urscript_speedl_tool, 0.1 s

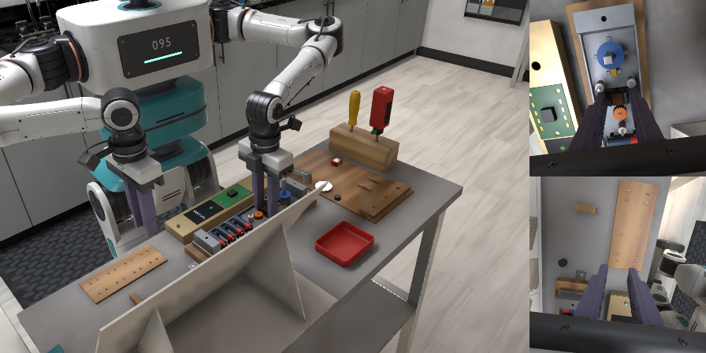R -256 588 713, 0 100 0, -71 0 71, 30. L -11 655 852, 0 100 0, 71 0 -71, 33. Base. Camera 696, -1 55 83, 100 2 0

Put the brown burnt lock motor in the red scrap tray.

speedl(in_tool([0.000, 0.000, 0.000, 0.00, 0.00, 0.00]), a=5) # right
rq_move(195) # right
speedl(in_tool([0.000, 0.000, 0.000, 0.00, 0.00, 0.00]), a=5) # left
rq_move(255) # left
set_base([0.000, 0.000, 0.00])
